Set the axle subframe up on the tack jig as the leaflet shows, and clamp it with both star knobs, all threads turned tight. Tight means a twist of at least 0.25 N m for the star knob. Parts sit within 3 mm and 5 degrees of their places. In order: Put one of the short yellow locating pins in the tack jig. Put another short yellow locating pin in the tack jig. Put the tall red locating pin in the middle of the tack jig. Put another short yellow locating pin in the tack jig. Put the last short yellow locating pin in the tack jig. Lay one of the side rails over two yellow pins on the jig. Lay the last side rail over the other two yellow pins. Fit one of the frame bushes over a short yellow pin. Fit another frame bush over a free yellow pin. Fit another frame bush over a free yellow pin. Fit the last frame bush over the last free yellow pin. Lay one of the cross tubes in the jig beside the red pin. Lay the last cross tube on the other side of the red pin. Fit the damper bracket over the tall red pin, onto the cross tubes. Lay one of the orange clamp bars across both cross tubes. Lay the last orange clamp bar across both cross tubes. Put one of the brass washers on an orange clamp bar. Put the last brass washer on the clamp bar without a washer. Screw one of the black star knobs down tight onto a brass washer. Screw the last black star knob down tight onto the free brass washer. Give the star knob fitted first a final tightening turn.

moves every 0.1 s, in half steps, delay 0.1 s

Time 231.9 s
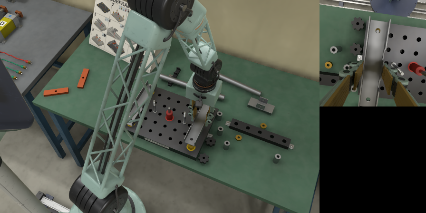C555 R529812453500600500410500543049e494623412

hold
R502500500
R502504500
R502508500
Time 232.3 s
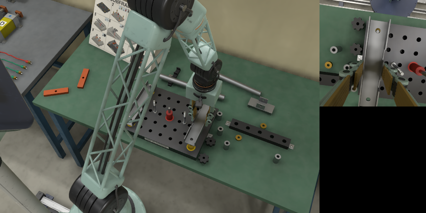C555 R529812453500600500410500543049e494623412

R500508500
R500508500
R498508500
R500516500
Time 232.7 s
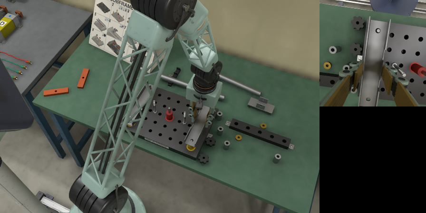C555 R529815453500600500410500543049e496624414

R500524500
R500528498
R500524498
R500518500
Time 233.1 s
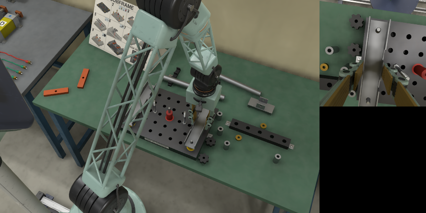C555 R529820453500600500410500543049e499627417

R500508500
R500500500
hold
hold
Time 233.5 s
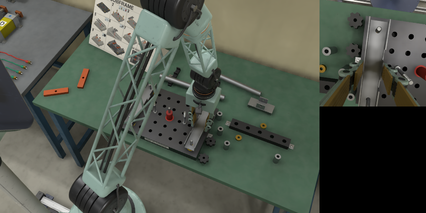C555 R529823453500600500409500543049e500629419

hold
hold
R500500500
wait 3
R500504500500500500512
hold
hold
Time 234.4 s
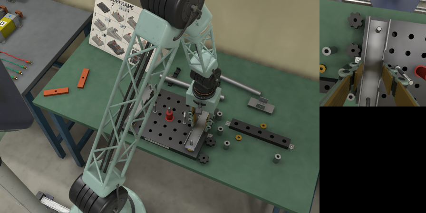C555 R529823453500600500410500543049e501629419

hold
hold
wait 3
R500498500
hold
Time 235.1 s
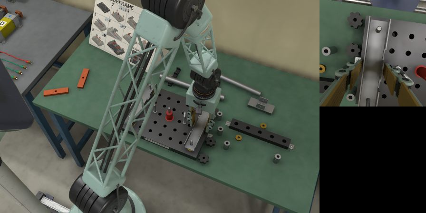C555 R529824453500600500409500543061e501629420

hold
hold
R500484500
R502466500500500500488
R510446499
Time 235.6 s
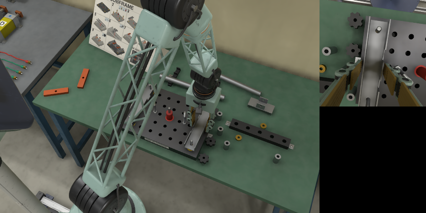C555 R529822453500600500409500543061e500629419

R524440496
R552456494
R502504500498500498505
hold
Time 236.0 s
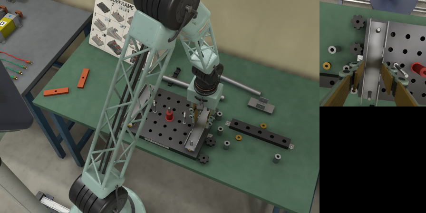C555 R530816453499600501410499543051e497625414

R502506500500500498500
hold
hold
R500480502500500498504
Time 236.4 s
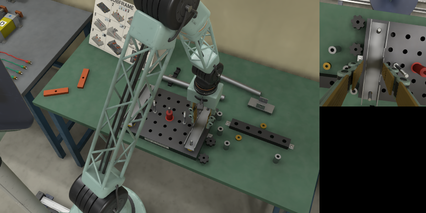C555 R530816453500600500410500543054e497625414

R508460499500500500495
R542460495
R582484492500498500500
R596510491
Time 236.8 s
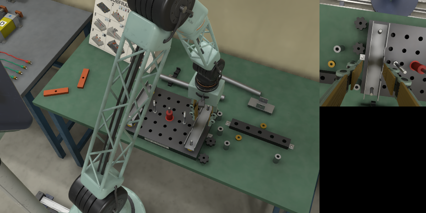C555 R534810453501600501410500543058e495622410

R588530492
R560542494
R530542496
R508526499
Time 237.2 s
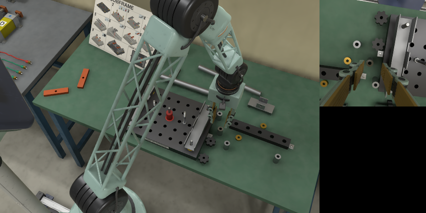C555 R551815451499600501409498542049e508628411

R502510500
hold
hold
R500518500498500500494
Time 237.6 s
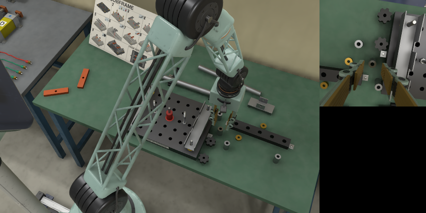C555 R552818451500600501409500542049e510630412

R502534500
R502544502
R500538500
R500532500
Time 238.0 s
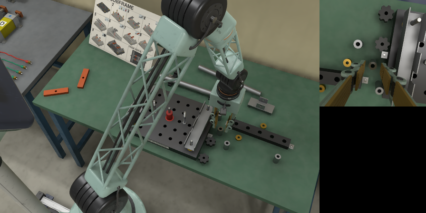C555 R552824451500600499409500542043e513634416

R502526500
R500514498
R500506500
hold
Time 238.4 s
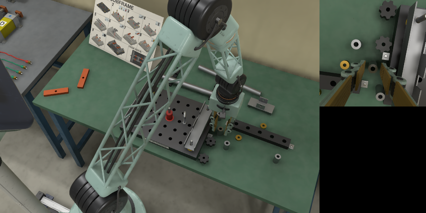C555 R552829451500600499409500542043e517637419

R500500500500500498470
R500500500
hold
hold
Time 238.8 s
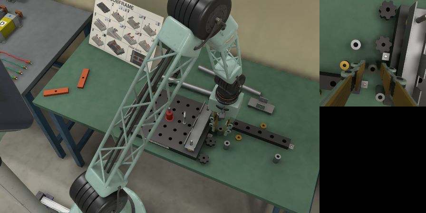C555 R552829451501600500409501542043e516637419

hold
hold
hold
hold
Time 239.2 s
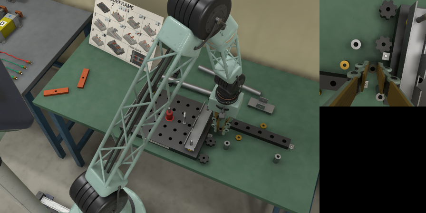C555 R552829451501600499409501542023e516637419

R500476500
R498450504
R493422513
R488410527
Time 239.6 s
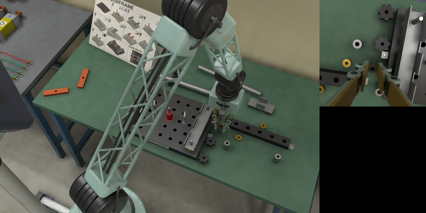C555 R552822452501600500409501542023e513634416

R475410546
R465424567500500502500
R458454583
R456480587
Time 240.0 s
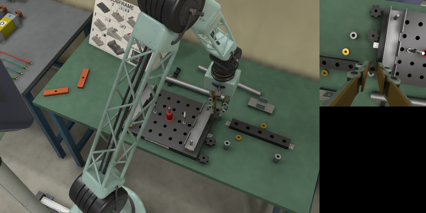C555 R546805463501600499409502542023e500625412

R465506571
R477516546
R489514521
hold
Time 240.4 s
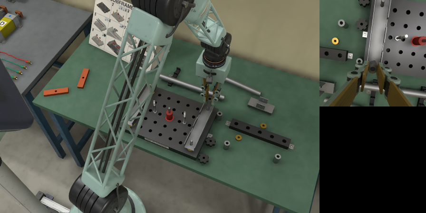C555 R540806476501600499409502542023e495627420

hold
hold
R500504500
R500508500
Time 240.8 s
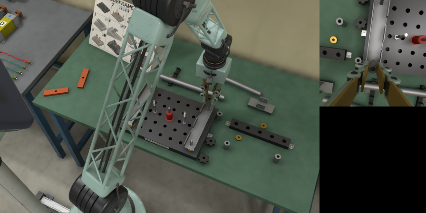C555 R540806476500600500409500542023e496627420

R500512500
R500512500
R500510500
R500510500
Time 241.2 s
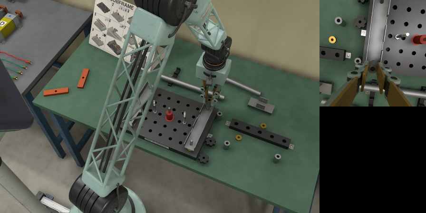C555 R540809476500600500409500542023e497628421

R500516500
R500524500
R500526500
R500526500
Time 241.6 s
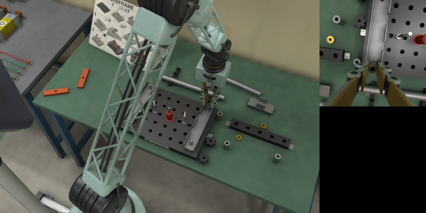C555 R540813476500600500409500542023e498630423

R500518500
R500512500
hold
hold
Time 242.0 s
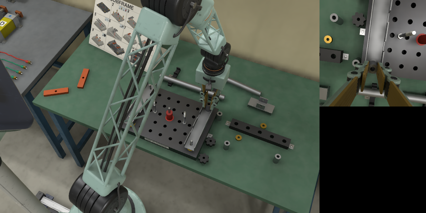C555 R540816476501600500409501542023e500632426

R500504500500500500512
hold
hold
hold
hold
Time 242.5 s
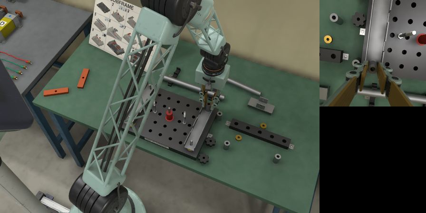C555 R540816476501600500409501542033e500632426

hold
hold
hold
R500484498
R503466492500500500513
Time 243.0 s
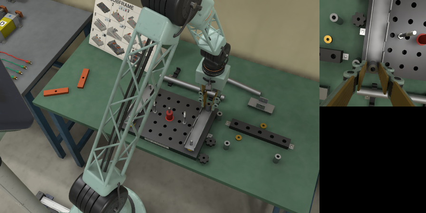C555 R540816476501600500409501542035e500632426

R512454471
R522456448
R531470426
R536486413
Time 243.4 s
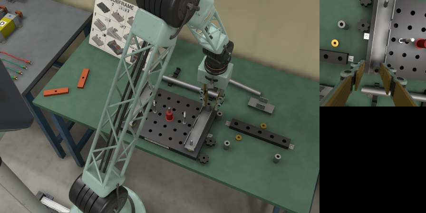C555 R543807468501600501409501542049e498625414

R538500409
R538502409
R538510409496500500500
R536520411
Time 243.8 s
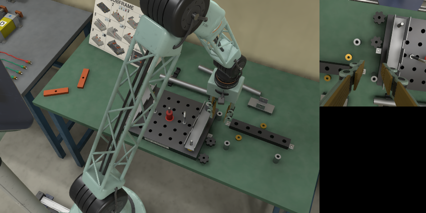C555 R550806451500600502409500542049e502623406

R531534424
R524546440
R515548463
R509538483
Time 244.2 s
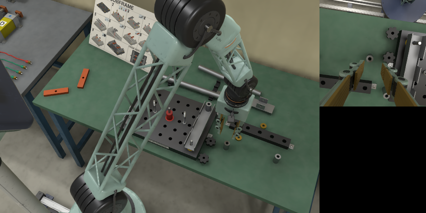C555 R557813435499600501409499542049e511625400

R502522496
hold
hold
hold
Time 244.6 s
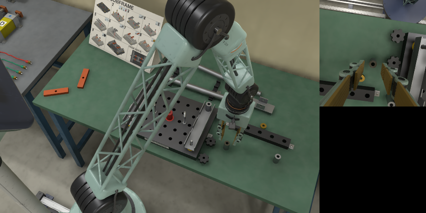C555 R558818433500600500409500542049e515628402

R500518500
R498534500
R500542500
R500536498
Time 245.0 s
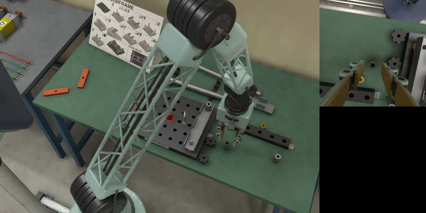C555 R558822433500600500409500542049e517630404

R500532500
R500526500
R500514500
hold
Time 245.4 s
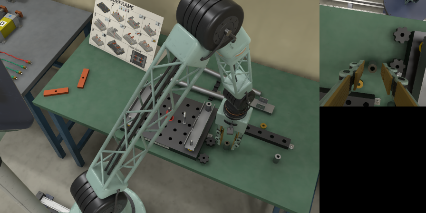C555 R558829433500600499409500542049e522635408

hold
R500500500500500500465
hold
hold
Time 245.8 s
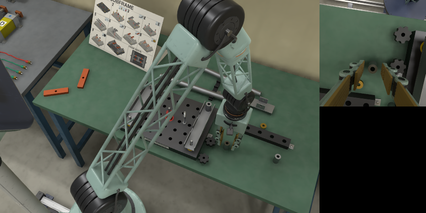C555 R558829433500600500409500542047e522635408

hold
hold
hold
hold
